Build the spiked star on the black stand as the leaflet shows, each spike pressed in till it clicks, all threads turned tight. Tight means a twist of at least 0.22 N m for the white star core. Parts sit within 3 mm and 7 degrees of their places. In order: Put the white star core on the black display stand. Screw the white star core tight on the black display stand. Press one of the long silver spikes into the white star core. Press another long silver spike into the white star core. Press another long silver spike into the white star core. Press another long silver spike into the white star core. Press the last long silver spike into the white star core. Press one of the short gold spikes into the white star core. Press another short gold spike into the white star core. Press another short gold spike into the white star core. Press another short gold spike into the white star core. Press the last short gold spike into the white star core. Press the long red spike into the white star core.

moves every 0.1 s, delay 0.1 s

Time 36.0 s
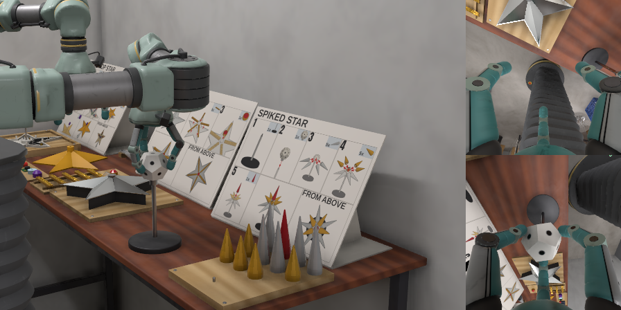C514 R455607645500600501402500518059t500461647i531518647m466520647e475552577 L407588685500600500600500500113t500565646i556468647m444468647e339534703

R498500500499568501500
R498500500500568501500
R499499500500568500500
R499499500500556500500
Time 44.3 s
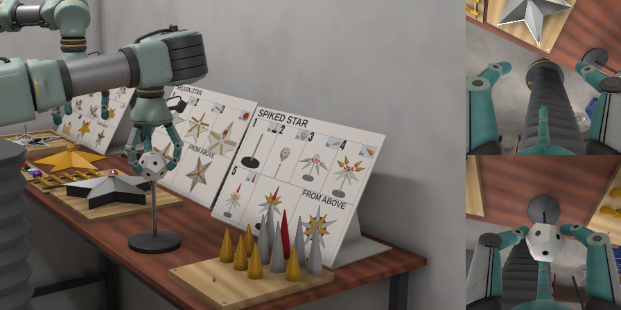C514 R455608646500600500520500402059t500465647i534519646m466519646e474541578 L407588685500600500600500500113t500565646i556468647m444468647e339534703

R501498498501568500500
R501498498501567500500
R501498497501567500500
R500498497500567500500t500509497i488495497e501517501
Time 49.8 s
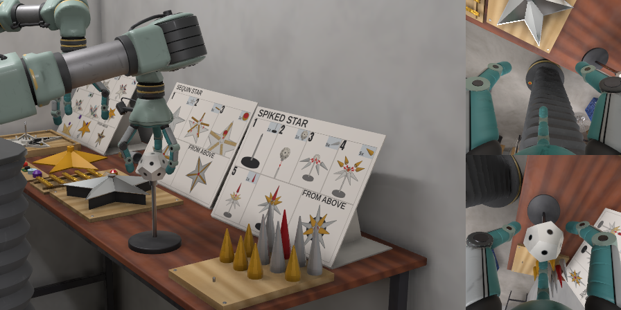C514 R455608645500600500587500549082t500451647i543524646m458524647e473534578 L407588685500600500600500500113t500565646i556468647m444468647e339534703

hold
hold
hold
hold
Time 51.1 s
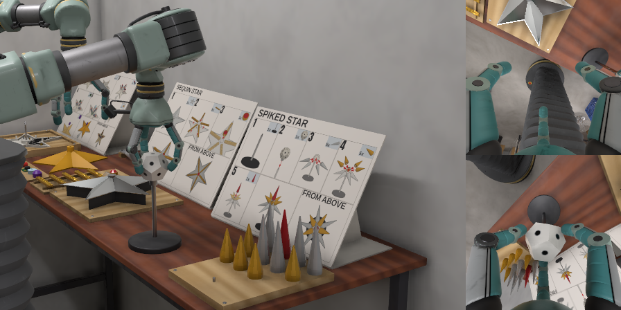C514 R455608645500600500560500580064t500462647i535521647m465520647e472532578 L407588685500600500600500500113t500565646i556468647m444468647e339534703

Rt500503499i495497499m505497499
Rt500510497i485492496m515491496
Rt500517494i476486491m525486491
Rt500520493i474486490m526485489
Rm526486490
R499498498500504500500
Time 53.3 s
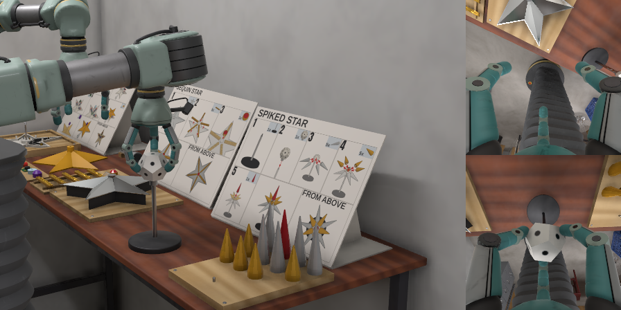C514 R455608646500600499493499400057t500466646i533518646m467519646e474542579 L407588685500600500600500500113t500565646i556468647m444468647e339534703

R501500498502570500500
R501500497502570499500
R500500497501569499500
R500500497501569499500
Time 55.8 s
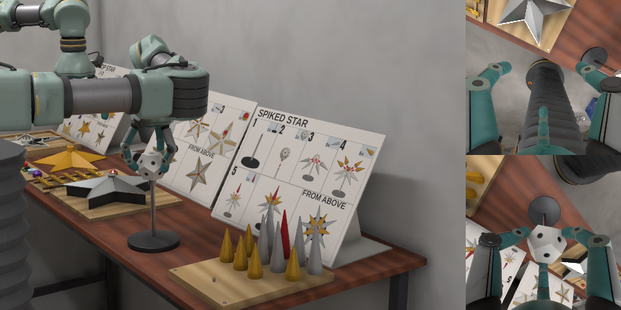C514 R456608645500600501424499565062t500467646i532525646m462522646e475556577 L407588685500600500600500500113t500565646i556468647m444468647e339534703

Rt500489500i507501500m494503500
Ri509500501m494504501
Rt500493501i506499501m498502501
Ri501498501m503500500
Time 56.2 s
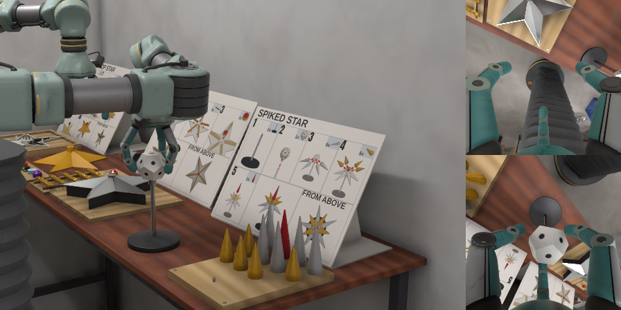C514 R456608645500600500424500565076t500457646i539525646m457524647e475556577 L407588685500600500600500499113t500565646i556468647m444468647e339534703

R499498499i499498500m504498499
R499487499
R499472499m502499500
R499461499
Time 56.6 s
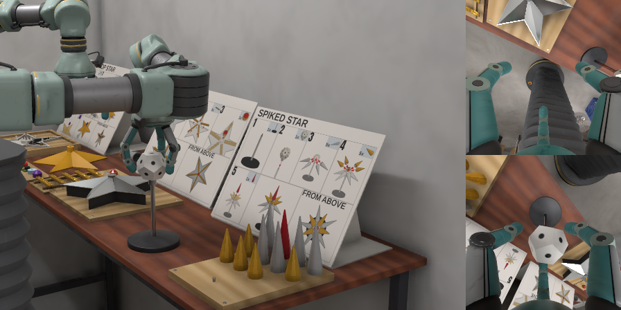C514 R456607645500600500424500565077t500454647i540523647m459523646e475555577 L407588685500600500600500500113t500565646i556468647m444468647e339534703

R499460498
R499470498
hold
hold
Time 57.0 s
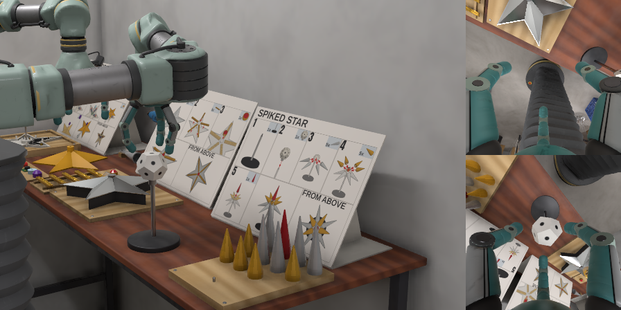C514 R456595645500600500424500565076t500454647i540523647m460523646e475547578 L407588685500600500600500500113t500565646i556468647m444468647e339534703

hold
hold
hold
R509500496500487500500t500507500i494497500m506497500
R521501493500472500500t500512500i490494500m510494500
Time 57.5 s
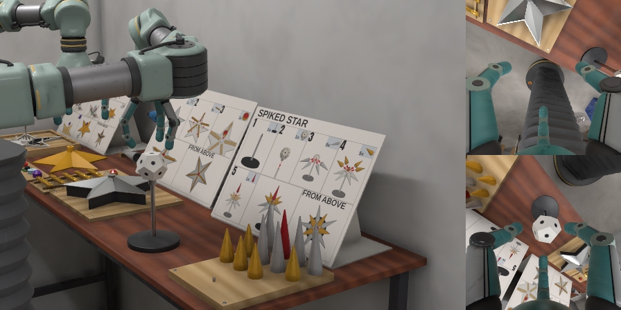C514 R456594645500600500424500565076t500454647i540523647m460523646e475546578 L407588685500600500600500500113t500565646i556468647m444468647e339534703

R534502489500456500500t500513500i490494500m510494500
R541502486500447500500t500512500i490494500m510494500e507494481
R544503485500442500500t500506500i496497500m504498500
R546503485500440500500t500504500i496497500m504498500
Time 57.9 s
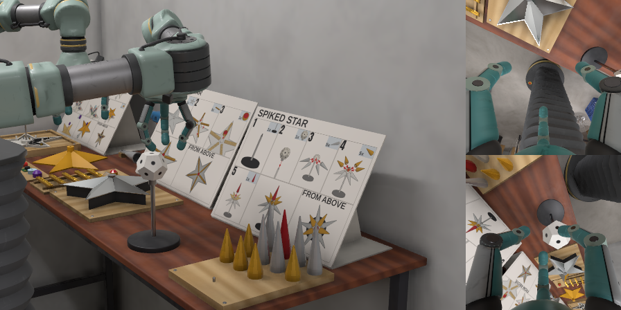C514 R465595642500600500405500530050t500468647i529517647m471517647e476544573 L407588685500600500600500500113t500565646i556468647m444468647e339534703

R546504485500440500500t500504499i497498499m503498499
R546504485500440500500t500508497i491495497m509495497
R545504485500439500500t500499500i498499500m502499500
R545505485501439500500t500497501
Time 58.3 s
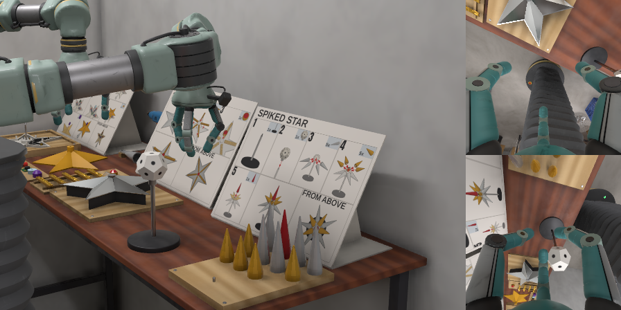C514 R481597638500600500407499463037t500475646i524513646m477513646e478541567 L407588685500600500600500500113t500565646i556468647m444468647e339534703

R545511485501439500500
R545517485501439499500
R545524485500439499500
R545529485500439499500
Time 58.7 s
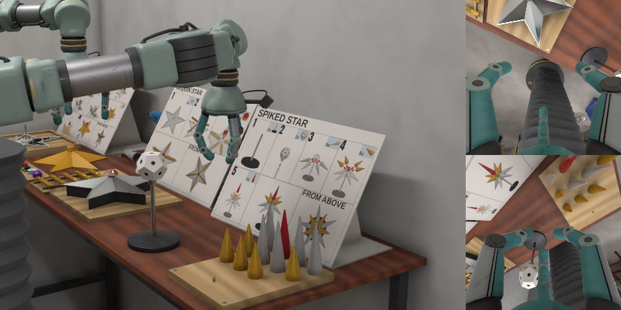C514 R496600634499600500453500412039t500472647i524513646m477514646e479540565 L407588685500600500600500500113t500565646i556468647m444468647e339534703

R545532486500440500500
R544532486500441500500
R537530488500450499500
R527527490501461499500
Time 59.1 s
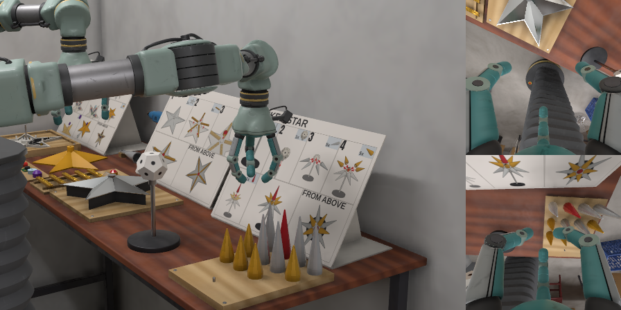C514 R512611629499600500520500402039t500472647i524513646m476514646e479545567 L407588685500600500600500500113t500565646i556468647m444468647e339534703

R515517494501476499500
R506508496
hold
hold
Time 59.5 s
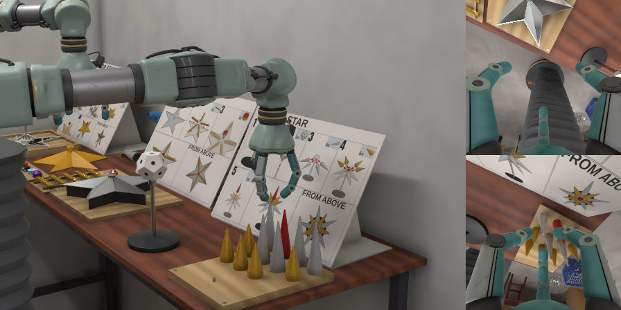C514 R519618627500600500552500415039t500472647i524513646m476514646e478549569 L407588685500600500600500500113t500565646i556468647m444468647e339534703

hold
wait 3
R497499499
hold
hold
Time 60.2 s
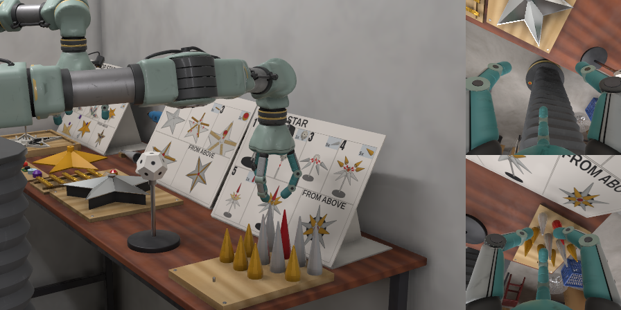C514 R519618627500600500553500415039t500472647i524513646m476514646e478550569 L407588685500600500600500500113t500565646i556468647m444468647e339534703

hold
R498509499
R497522499
R497536499
R498542499
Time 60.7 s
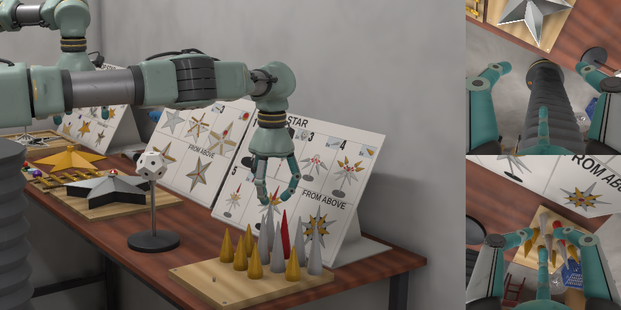C514 R519621627500600500553500415039t500472647i524513646m476514646e478551569 L407588685500600500600500500113t500565646i556468647m444468647e339534703

R498543499
R498539499
R498530499
R498521498
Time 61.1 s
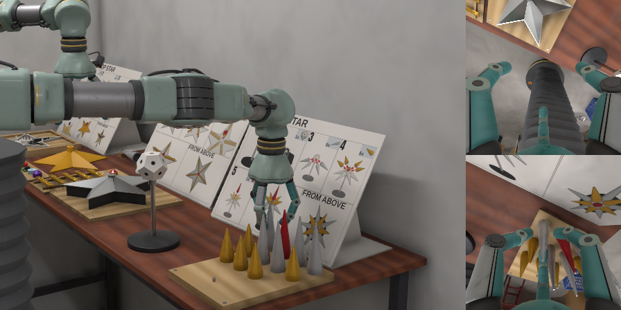C514 R519635627500600500553500415039t500472647i524513646m476514646e477560572 L407588685500600500600500500113t500565646i556468647m444468647e339534703

R498511499
hold
hold
hold
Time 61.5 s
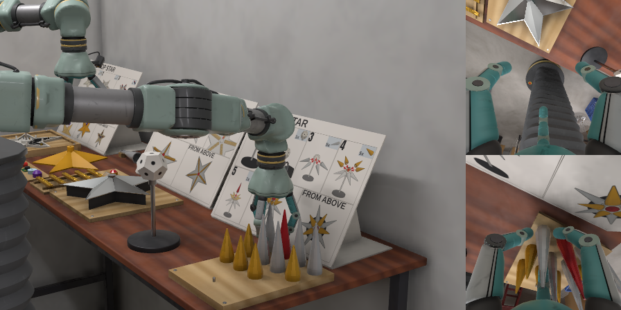C514 R519641627500600500553500415039t500472647i524513646m476514646e476564573 L407588685500600500600500499113t500565646i556468647m444468647e339534703

Rt500504500i497498500m503498500
Rt500505500i496498500m504498500
Rt500505500i496498500m504498500
Rt500505500i496498500m504498500
Rt500505500i496498500m504498500
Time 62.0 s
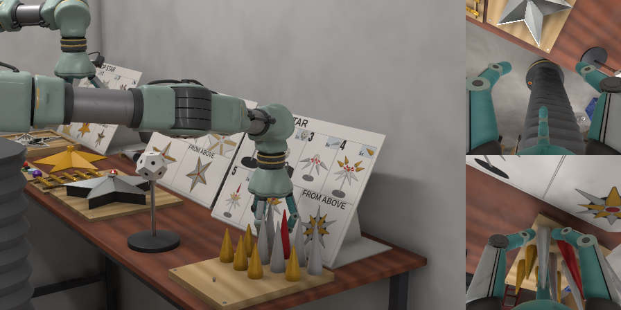C514 R519641627500600500553500415031t500477647i521512646m480512646e476564573 L407588685500600500600500500113t500565646i556468647m444468647e339534703

Rt500505500i496498500m504498500
Rt500505500i496498500m504498500
Rt500501500i496498500m502499500
Rt500510495i487493493m513492493
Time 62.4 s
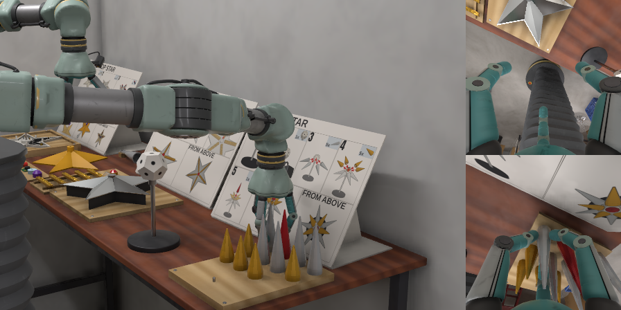C514 R519641627500600500553500415022t500482647i517510647m483510647e476564573 L407588685500600500600500500113t500565646i556468647m444468647e339534703

Rt500521488i475485483m525485483
Rt500529481i467481472m534480472 L501499497
Rt500527482i468481473 L508501487
Rt500526483i468482474 L518504474
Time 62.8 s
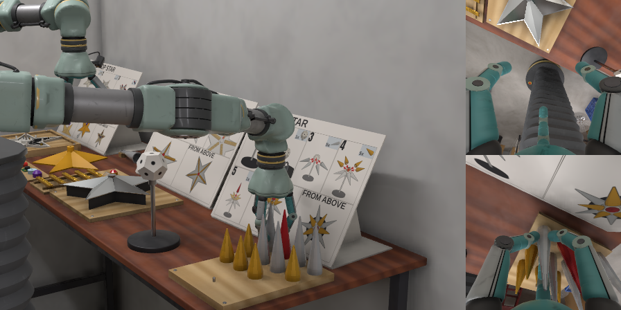C514 R519641627500600500553500415017t500485645i515509646m485509646e476564573 L408588684500600500600500500113t500565646i556468647m444468647e339534703

R498493498 L529507460
R498486498t500525484m533481473 L537508450
R498468498 L541509445
R498451499 L542509443e557513472
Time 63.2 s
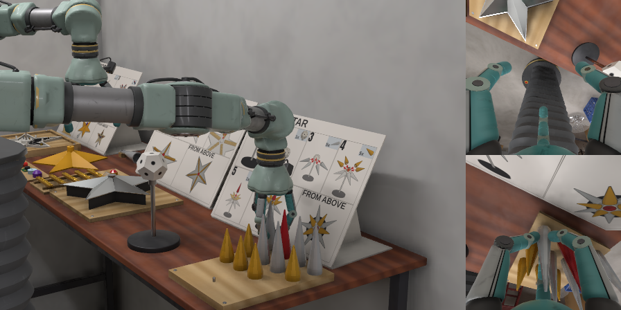C514 R519639627500600500553500415017t500485645i515509645m484509646e477563572 L418590672500600500600500500113t500565646i556468647m444468647e350535700

R498435499 L541510444
R497429499 L539511445
R490433497505500498500 L534512453
R483444495510499496500 L526514463
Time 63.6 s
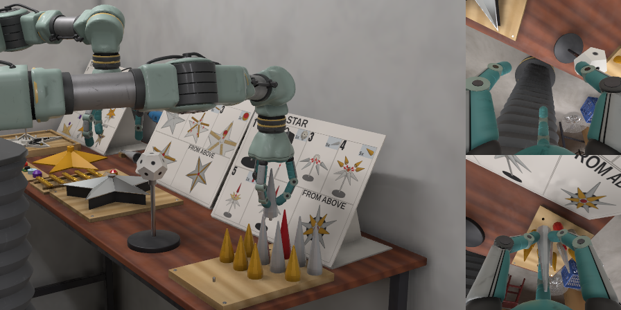C514 R519619627500600501553500415017t500485645i514509645m484509646e479552569 L432594654500600501600500500113t500565646i556468647m444468647e369538690

R475465491516499493500 L515514477
R470484491521498492500 L506511488
R467499490524498491500 L499510496
R462505491527497489500m534482473 L496511500
